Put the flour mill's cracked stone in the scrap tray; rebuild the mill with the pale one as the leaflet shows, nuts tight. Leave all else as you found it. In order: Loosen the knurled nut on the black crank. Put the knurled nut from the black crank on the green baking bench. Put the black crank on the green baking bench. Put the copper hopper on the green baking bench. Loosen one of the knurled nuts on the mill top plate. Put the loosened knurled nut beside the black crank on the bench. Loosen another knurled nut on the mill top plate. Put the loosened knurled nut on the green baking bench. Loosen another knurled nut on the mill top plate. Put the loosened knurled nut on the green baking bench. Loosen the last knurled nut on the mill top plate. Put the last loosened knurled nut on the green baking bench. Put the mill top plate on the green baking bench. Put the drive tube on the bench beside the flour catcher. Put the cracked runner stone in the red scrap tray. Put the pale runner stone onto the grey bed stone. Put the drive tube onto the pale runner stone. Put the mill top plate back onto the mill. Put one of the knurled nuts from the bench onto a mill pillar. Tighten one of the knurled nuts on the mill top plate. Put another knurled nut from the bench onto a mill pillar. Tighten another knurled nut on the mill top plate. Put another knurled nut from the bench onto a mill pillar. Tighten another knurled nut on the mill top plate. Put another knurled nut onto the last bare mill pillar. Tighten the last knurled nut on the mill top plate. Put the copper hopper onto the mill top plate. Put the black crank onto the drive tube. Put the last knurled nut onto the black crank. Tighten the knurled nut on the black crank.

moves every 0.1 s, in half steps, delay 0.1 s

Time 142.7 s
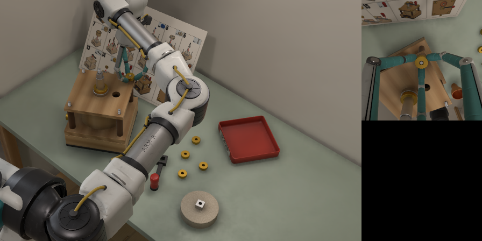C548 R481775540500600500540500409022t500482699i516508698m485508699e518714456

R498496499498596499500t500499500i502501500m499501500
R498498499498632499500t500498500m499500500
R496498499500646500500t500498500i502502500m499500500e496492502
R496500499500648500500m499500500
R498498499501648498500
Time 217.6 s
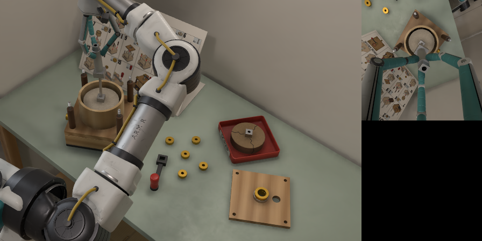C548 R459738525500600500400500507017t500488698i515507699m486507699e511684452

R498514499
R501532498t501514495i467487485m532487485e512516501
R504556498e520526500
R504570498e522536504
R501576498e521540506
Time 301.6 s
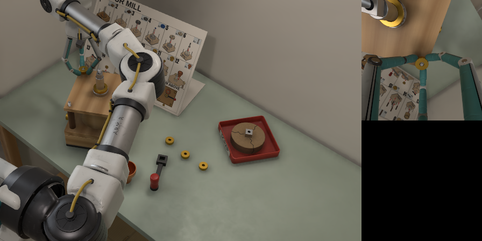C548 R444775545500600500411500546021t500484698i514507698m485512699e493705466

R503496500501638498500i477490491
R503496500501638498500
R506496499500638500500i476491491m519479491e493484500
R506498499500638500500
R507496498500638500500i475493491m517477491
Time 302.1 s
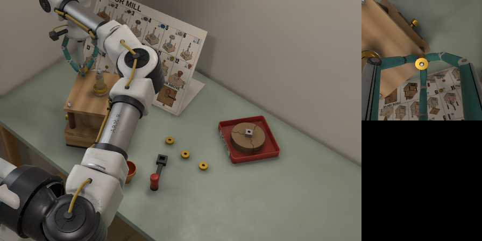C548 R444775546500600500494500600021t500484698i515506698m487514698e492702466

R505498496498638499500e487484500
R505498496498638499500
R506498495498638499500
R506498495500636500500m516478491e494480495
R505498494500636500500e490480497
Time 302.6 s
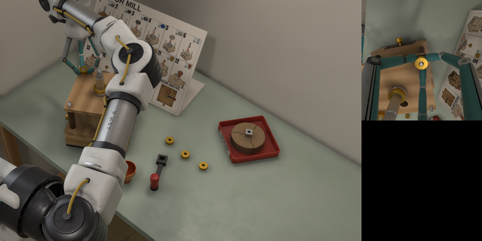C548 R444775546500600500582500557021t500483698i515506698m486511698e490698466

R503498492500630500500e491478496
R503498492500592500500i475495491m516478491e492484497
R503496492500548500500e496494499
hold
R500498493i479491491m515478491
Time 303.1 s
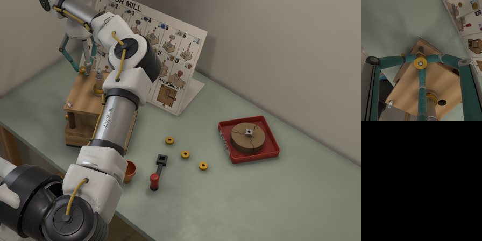C548 R445775546500600500600500490021t500481699i512509698m485510698e488693465

hold
Ri481489492m514479491
R499496492500510500500
R499496492499526502500
R498496493499540502500
R498498493500548500500i481488492
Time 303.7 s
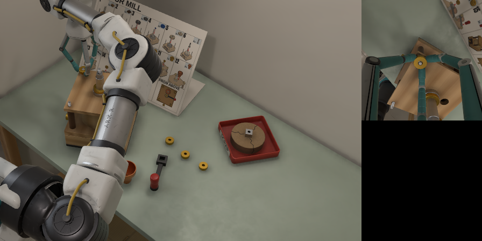C548 R445775546500600501599500484021t500481699i512508698m485509698e489693464

R498496493498540499500
R496496495498524499500i481489492m513478492
Ri478489491m515485493
R498498496500504500500m516488493
hold
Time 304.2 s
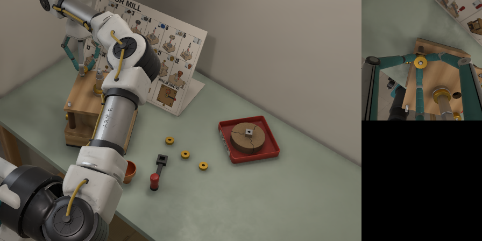C548 R445775546500600500592500460022t500481699i514507699m483503698e488692464

Rt500520494i479488491m517489493
hold
Rt500515495i484491493m513491495
Rt500505499i494497498m504497499
R500498497500494500500t500499500i500501500m499500500
R500498497500460500500t500499500i500501500m498500500e500508503
R500498497500420500500t500498500i501501500m498500500
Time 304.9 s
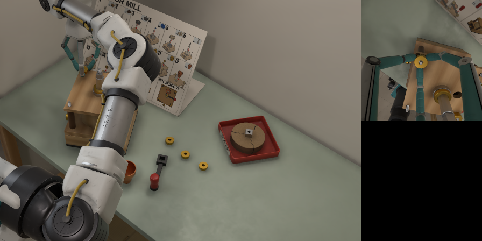C548 R445775546500600500592500460024t500480699i516507699m483505698e488692464

R500498497500390500500e506520505
R500498497500378500500
R498498499500374500500
R498498499500372500500e505526506
R498498499500372500500t500501500i499498500
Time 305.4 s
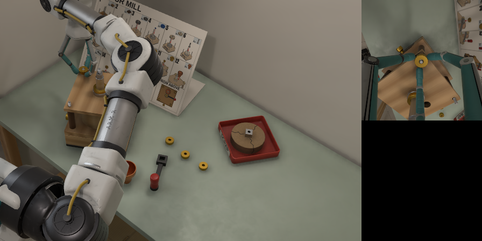C548 R445775546500600500594500533028t500478699i518509699m481505698e490696465

R497498498500374500500t500502500
R497498498500374500500i498497499e505524504
R497500498500374500500
R498498496500372500500i497495498e501518506
R496498495500378500500t500502500i501496499m502504501
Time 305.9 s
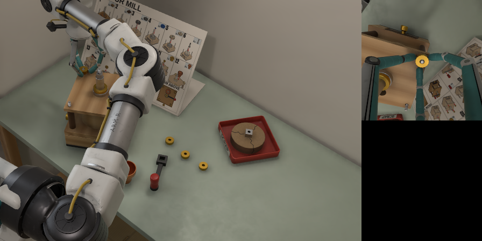C548 R445775546500600500528500596028t500479699i517514700m481505698e492700466

R495498494500412500500t500504501i503494500m504503502
R493498492500452500500m504502501
Rt500499500m501501500
Rt500506497i490494497m509496496
Rt500512495i483490493m516491493
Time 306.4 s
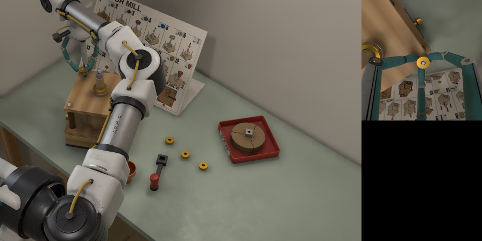C548 R445775546500600500470500596026t500483700i519511700m484509700e492702466

R498498499498504499500t500507498i489494497m510495497
R498498499500522500500t500507498i487493496m512494496
R498498499500542500500t500509497i484492495m515493495e492490501
R498498499500558500500t500510497i483491494m516492494
R498498499500564500500m515491495
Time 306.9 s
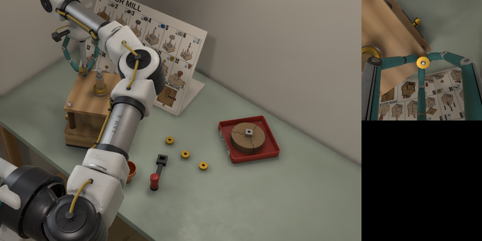C548 R445775546500600500481500598022t500484698i518510699m486509699e492702466

R498498499500566500500t500510497i481494494m513489495
R498498499500566500500t500511496i478495493m513487494
R497498498500566500500t500514495i474497492m514484492
R497498500500562500500t500515495i471498491m515480492
R497498500500544500500t500516495i470500491m515478491
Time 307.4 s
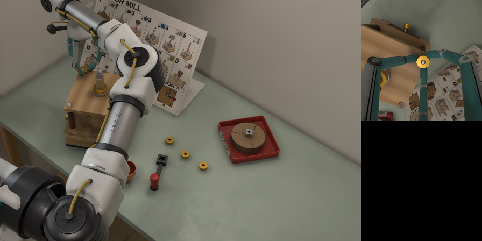C548 R445775545500600500529500596022t500485698i520504699m489512698e492700466

Ri469501491m518483491
Ri470504491
R502498501i470505491m519481491
hold
Rt500514495i469506491m518479490
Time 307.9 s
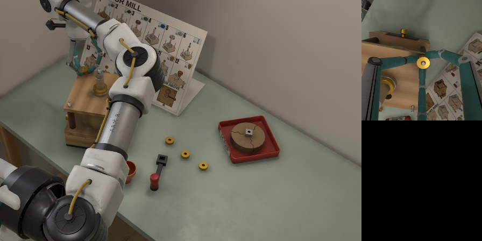C548 R444775545500600500546500589021t500486698i519503699m486509699e491700466

R498498499500500500500
hold
hold
hold
R498498499
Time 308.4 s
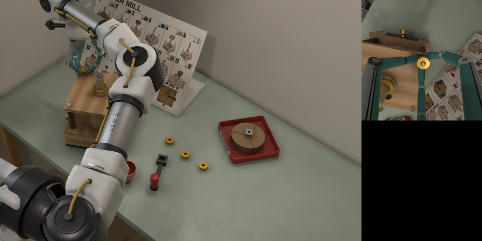C548 R444775545499600500546501589021t500486698i517505699m484509699e491700466

Rm519478490
hold
hold
hold
Rt500511497m524493491
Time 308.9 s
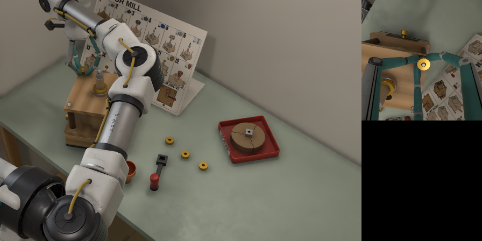C548 R443775545499600499545501589015t500489696i514509698m489490694e491700466

Rt500510496i477494491m515507497
R512498501501500498500
Ri479494492m514507497
Rt500504498i487496495m507502498
Rt500499500i498499499m500501500
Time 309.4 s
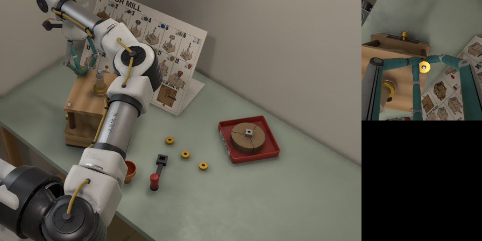C548 R442775545499600500545501589012t500491696i511510698m492490693e491700466

Rt500498500i500501500m498502500
Rt500498500i500502500m497504501
Rt500499500i500503500m497505501
Rt500498500i500503499
Rt500498500i500504499m497506501
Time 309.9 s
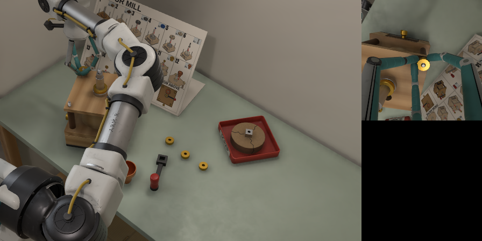C548 R443775545500600500546500589020t500486696i516510699m488489693e491700466

hold
R503488500500500500500t500494501i504503500m491513504
R503466500t500489502i507502501m489520505
R504438501500494500500t500490502i506501501m490521505
R504408498501478498500t500496502i502499501m497511503
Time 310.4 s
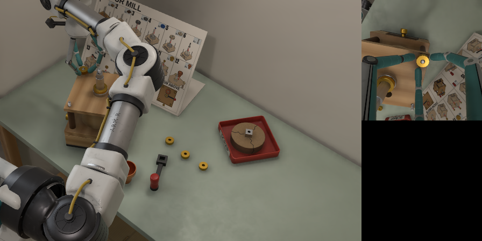C548 R444772546500600500546500589037t500476698i522515699m477507698e491699466

R510386493501460498500m501502501
R525372484500446500500e500446483
R550376470500440500500i500499500
R583404452500438500500
R610442437498436499500m501500500
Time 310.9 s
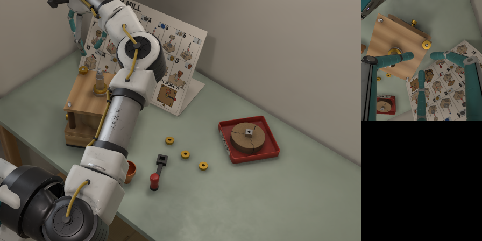C548 R450748543500600501514499599040t500474700i523514699m476513700e492689462

R628482429498436499500e625500444
R631510426498436499500e629514434
R630528423498436499500t500499500e627528430
R629534424498436499500e620538427
R630536427497436500500e610540423
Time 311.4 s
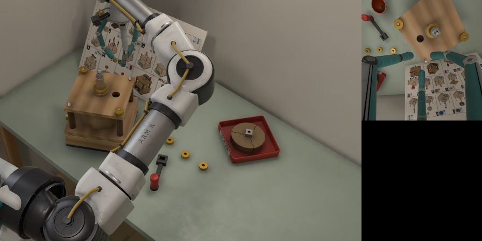C548 R478746527500600501466499594040t500474700i523513699m477513700e519689449

R628536426497438500500
R628538426498438499500
R627542428498436499500
R620554430498436499500e576548412
R611570436498436499500
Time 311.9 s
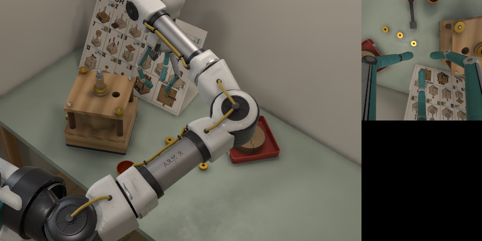C548 R507755512500600500427499568040t500473700i523513699m477513700e541698430

R598592443498436499500
R578614453500436500500
R554632468500436500500e533574452
R533640480501438498500e522570467
R514634491501442498500e512564484
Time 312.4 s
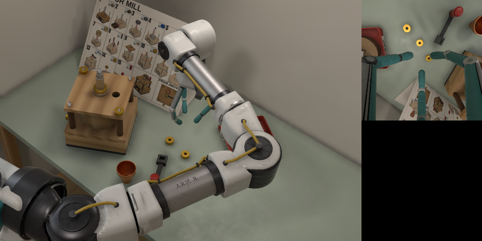C548 R525779501499600500403499526040t500473700i523513699m477513700e553711414

R504624495501448498500e506560492
R498606499500454500500
R497588498500462500500
R497568498501472498500
R498548499501480498500
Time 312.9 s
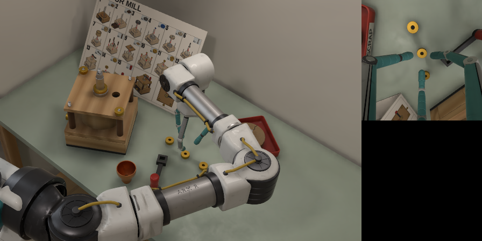C548 R527803500499600500400499490040t500473700i523513699m477513700e555723413

R497524500
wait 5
R497498500
hold
R496498502
hold
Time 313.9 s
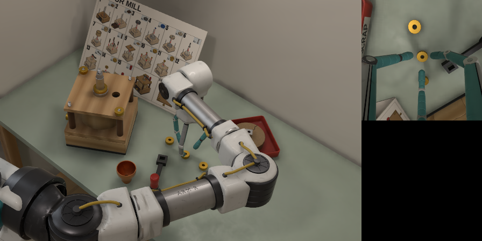C548 R527808500500600500401500484040t500473700i523513699m477513700e555727413

hold
hold
R498518496
R498538496
R498550496
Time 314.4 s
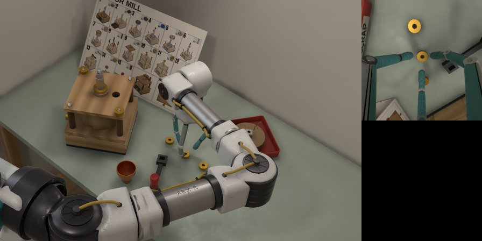C548 R527810500500600500401500484040t500473700i523513699m477513700e554727413

R497544498t500503500i498499500m502499500
R497526498t500509500i493496500m504497500
Rt500505500i496498500m504497500
Rt500505500i496498500m504498500
Rt500503500i497498500m504498500
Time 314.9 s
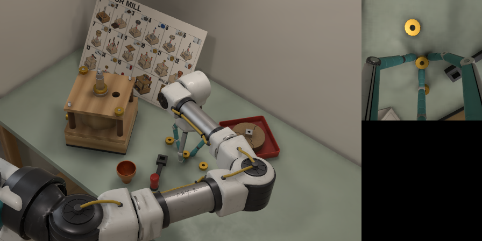C548 R527817500500600500401500484029t500480700i518511699m481511699e554731413

Rt500501500i499499500m501500500
Rt500506498i493496498m507496498
Rt500511496i487492495m514492495
Rt500514495i483490493m517490493
Rt500512496
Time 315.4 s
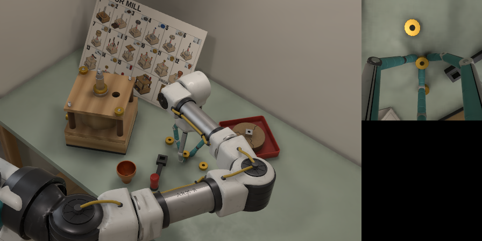C548 R527817500500600500401500484023t500483699i516509699m484509699e554731413

R497494500500498500500
R497478500500490500500i484491494
R497456500500480500500e503474500
R498424499500466500500
R496398499500454500500
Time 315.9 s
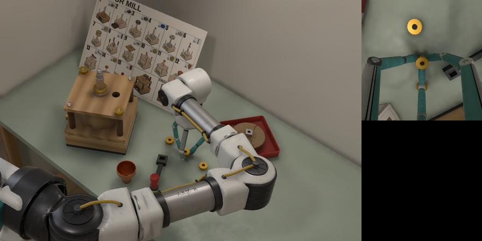C548 R527813500500600500403500477022t500484698i515509699m484509699e554730413

R487372500500442500500
R474356501500434500500
R453350502500428500500e491430516
R428358503498426499500
R401376506498424499500
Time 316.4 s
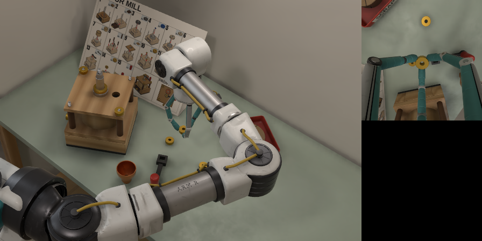C548 R522785501500600500423500436022t500484698i515509699m484509699e554717413

R378396509498424499500
R361416508500424500500
R351432508500426500500e453466570
R347440508500426500500e445466574
R344446508499424502500e438468576
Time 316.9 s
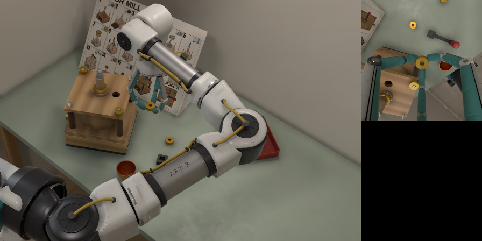C548 R495765502500600500470500405022t500484698i515509699m484509699e547707426

R344446508499424502500e430468577
R346448509499424502500
R343452510500426500500
R344464508500426500500
R354490508500432500500e413498570
